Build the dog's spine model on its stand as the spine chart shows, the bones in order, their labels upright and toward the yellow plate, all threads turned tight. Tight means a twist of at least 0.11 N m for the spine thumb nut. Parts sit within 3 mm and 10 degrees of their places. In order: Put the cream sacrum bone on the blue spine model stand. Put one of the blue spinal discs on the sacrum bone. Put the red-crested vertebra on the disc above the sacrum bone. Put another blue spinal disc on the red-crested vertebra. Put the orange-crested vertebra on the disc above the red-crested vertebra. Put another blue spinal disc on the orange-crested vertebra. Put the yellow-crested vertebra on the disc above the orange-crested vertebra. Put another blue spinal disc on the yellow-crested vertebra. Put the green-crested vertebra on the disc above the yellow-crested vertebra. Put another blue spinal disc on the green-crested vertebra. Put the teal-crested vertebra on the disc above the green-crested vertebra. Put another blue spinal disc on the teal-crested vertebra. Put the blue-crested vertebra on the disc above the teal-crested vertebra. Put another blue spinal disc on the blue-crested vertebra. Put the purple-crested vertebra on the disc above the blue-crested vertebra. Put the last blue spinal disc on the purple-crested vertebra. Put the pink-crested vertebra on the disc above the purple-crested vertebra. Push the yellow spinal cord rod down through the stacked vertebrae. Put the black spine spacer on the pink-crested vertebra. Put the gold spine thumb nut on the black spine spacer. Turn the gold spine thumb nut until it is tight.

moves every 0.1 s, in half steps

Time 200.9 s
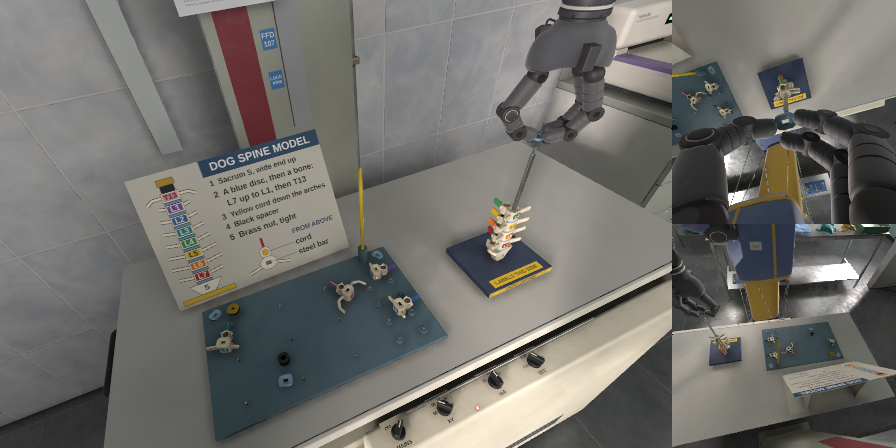C542 R578575379499600499600501504010t500480659i515519661m485506658e682473349

R505504499
hold
R499498497501500498500
hold
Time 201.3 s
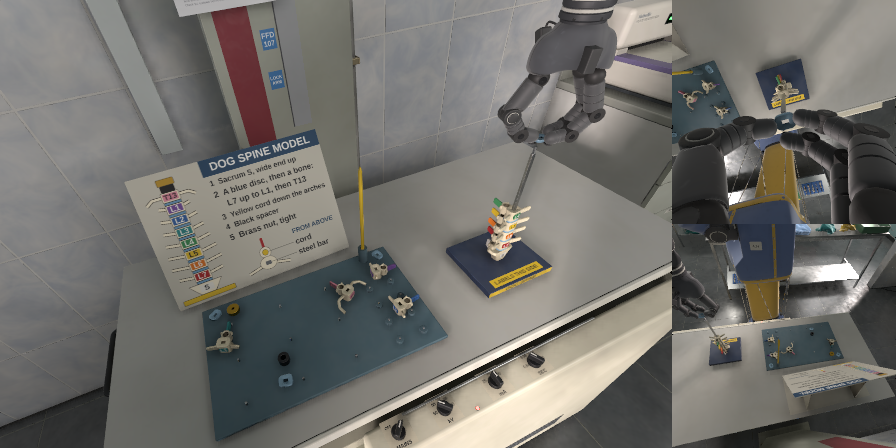C542 R578576379500600500600500505010t500480659i515519661m485506658e682473349

hold
R499496497
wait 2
R499496495
hold
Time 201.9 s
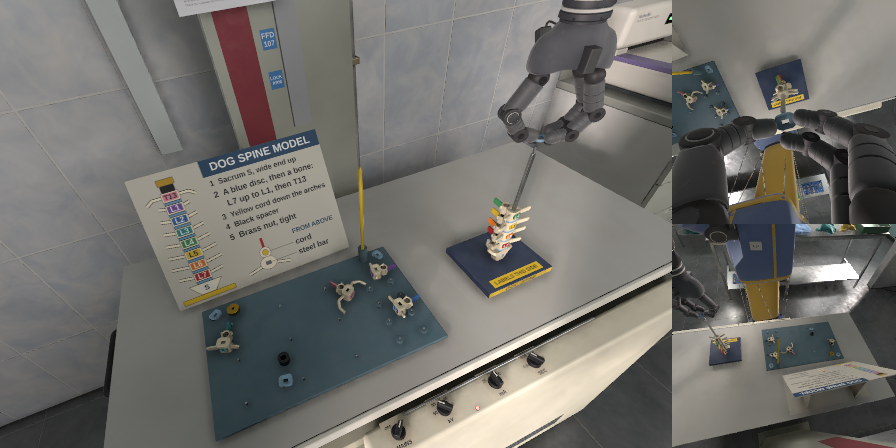C542 R578576379500600500600500505010t500480659i515519661m485506658e682473349

hold
hold
R496506495500512500500
R493512496502522501500
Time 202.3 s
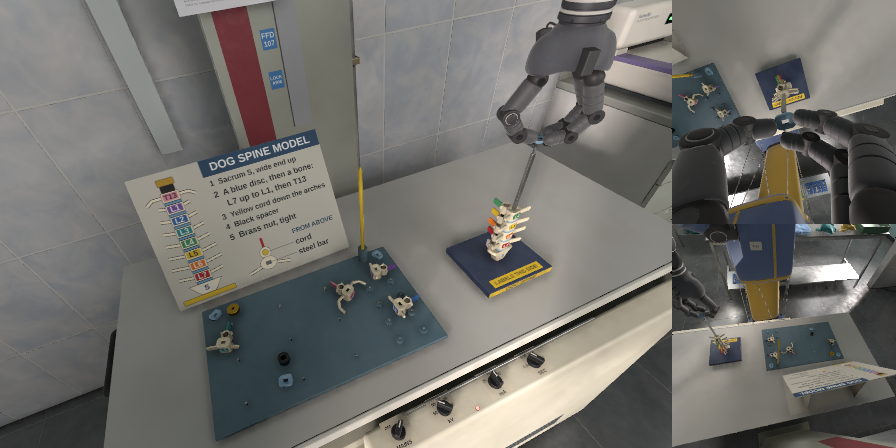C542 R578577379500600500600500499010t500480659i515519661m485506658e682473350

R495516497502518501500
R498516496
R498514496
R498510496
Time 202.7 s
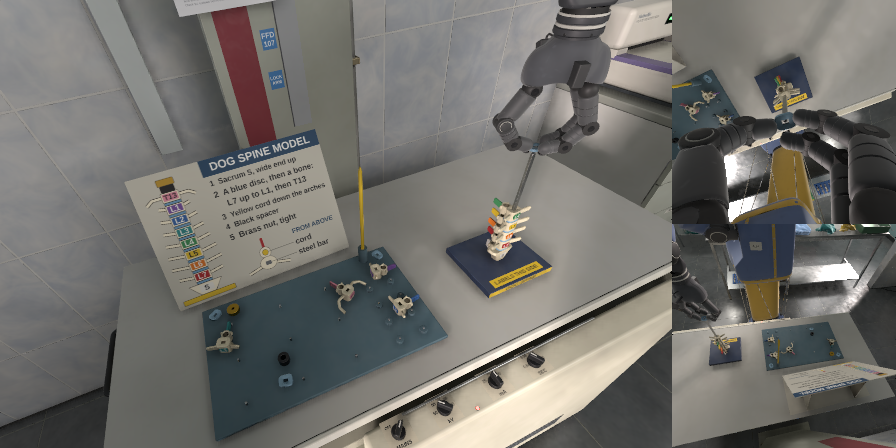C542 R577581379500600500600500493010t500480659i515519661m485506658e682475351

R499506497
R499500497e503502499
hold
hold
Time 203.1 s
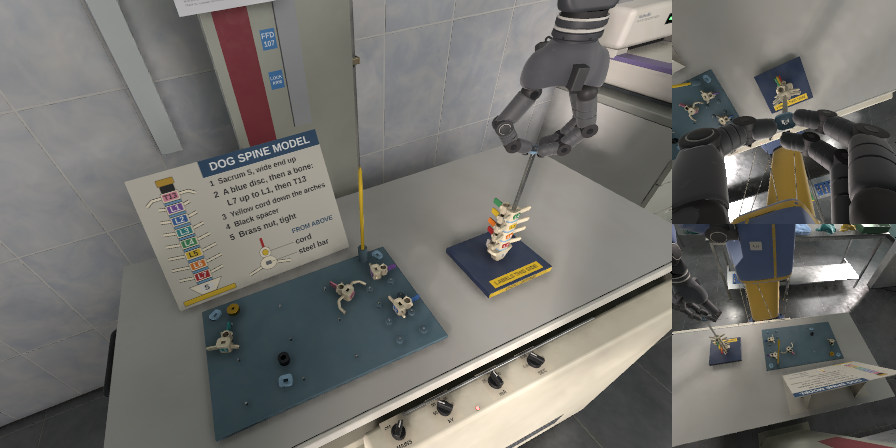C542 R577581379500600500600500493010t500480659i515519661m485506658e682475351

R499510497498500499500
R499522497496500500500t500504498
R499528497488500498500m500501500
R498528499480500495500t500502499i500494498m500501501
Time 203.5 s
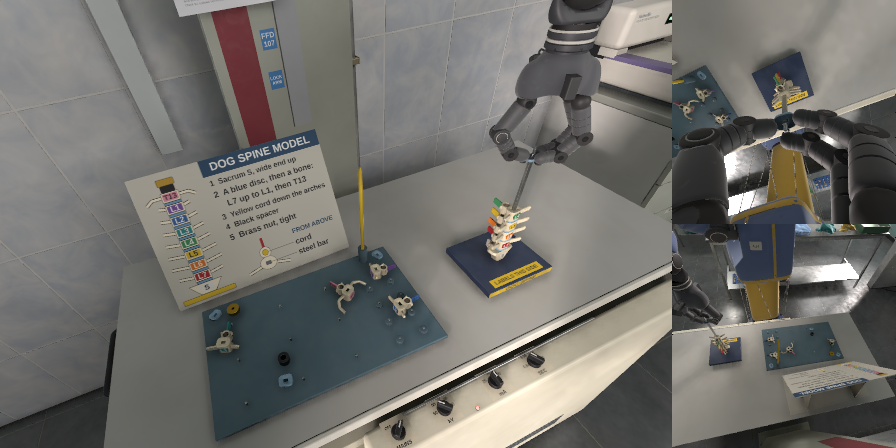C542 R578586379501600494600499494010t500480659i515519661m485506658e680477354

R498528499473500491500
R498530499471500490500e451508534
R497534498468500491500t500503499e447510537
R498538499468500491500e443516539
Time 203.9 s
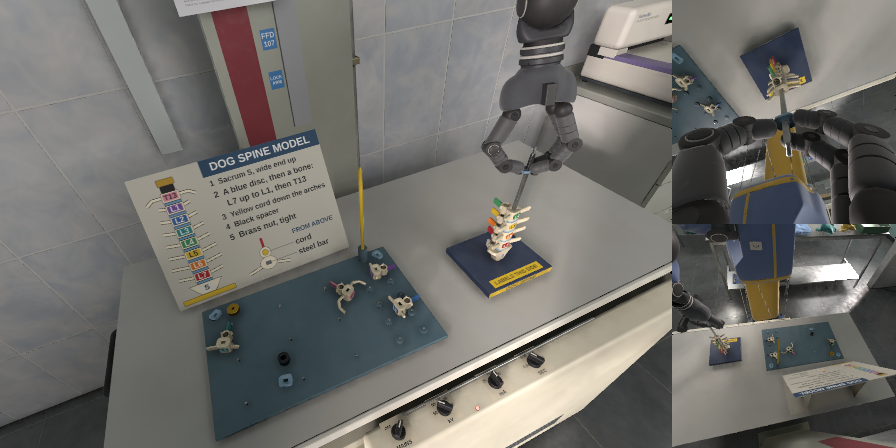C542 R577593379507596472599491495010t500480658i515519660m485507659e670478360

R498544499470500492500e447524541
R499552497474502492500e449530540
R500560496484502496500i500494498
R500566496
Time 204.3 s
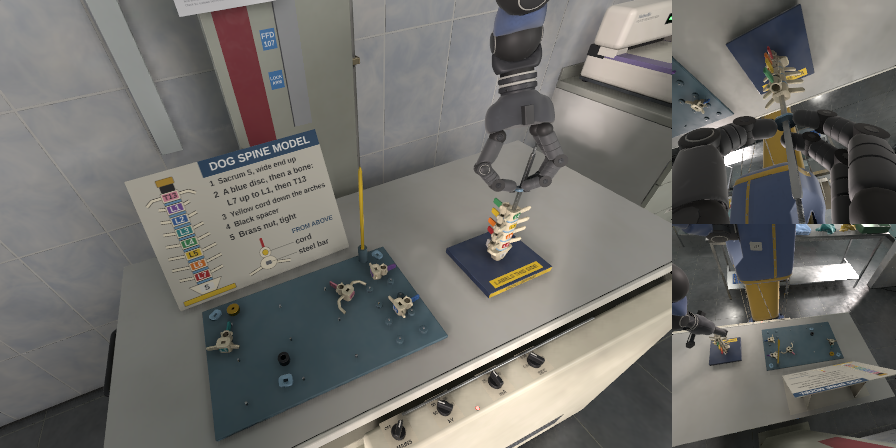C542 R577604380511590457599486496010t500480659i515519661m485507659e661483368

R501558494500500500500
R501542494
R499526493
R499516495
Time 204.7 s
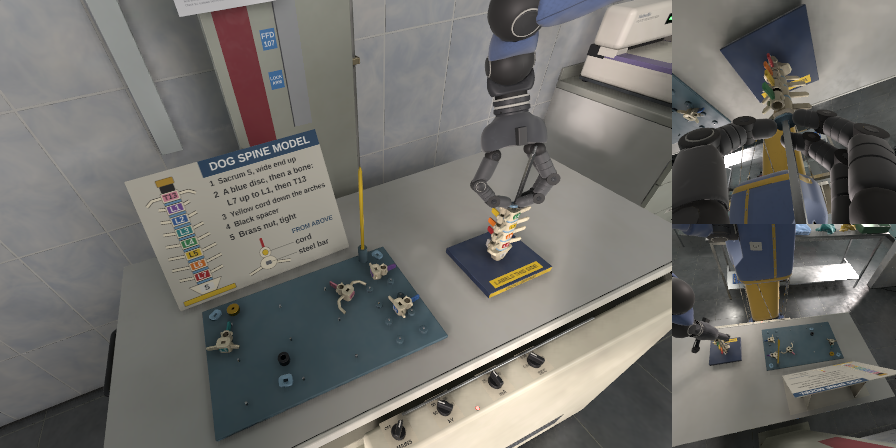C542 R577612380511590458599486496010t500480659i515519661m485507659e660489371

hold
hold
hold
Rt500501499i500497499
Rt500500499i500499500
